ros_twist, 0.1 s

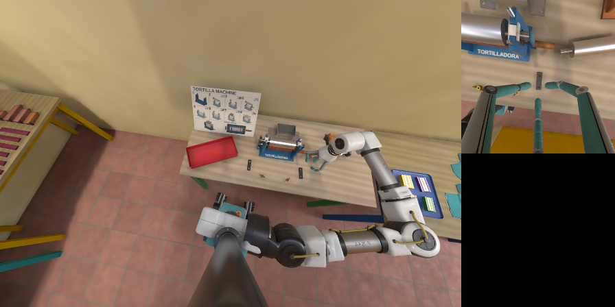R 474 -364 160, 1 2 -100, -27 -96 -2, 36, tips 0 -25 200, 21 12 200, -22 13 199. Base. Camera 81 5 1018, 35 11 -93, 28 -96 -1

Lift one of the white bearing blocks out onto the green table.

twist: {linear: {x: 0.152, y: 0.122, z: 0.116}, angular: {x: -0.03, y: 0.03, z: -0.92}}
gripper: {position: 0.037}
thumb: {thumb_x: 0.000, thumb_y: 0.000, thumb_z: 0.000}
index: {index_x: 0.000, index_y: 0.000, index_z: 0.000}
middle: {middle_x: 0.000, middle_y: 0.000, middle_z: 0.000}
cmd_vel: {linear: {x: 0.000, y: 0.000}, angular: {z: 0.00}}
